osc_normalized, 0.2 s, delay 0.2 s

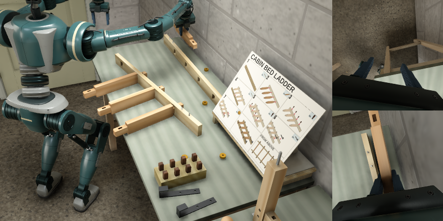R 577 -524 134, 34 12 -93, 62 -77 12, 23. L 587 13 113, -4 -1 -100, 22 -97 0, 75. Base. Camera -1176 -1064 964, 75 28 -60, 35 -94 0

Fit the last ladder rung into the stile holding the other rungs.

[0.000, 0.000, 0.000, 0.000, 0.000, 0.000, 0.99, 0.000, 0.000, 0.000, 0.000, 0.000, 0.000, -0.36, -0.030, 0.016, -0.048]
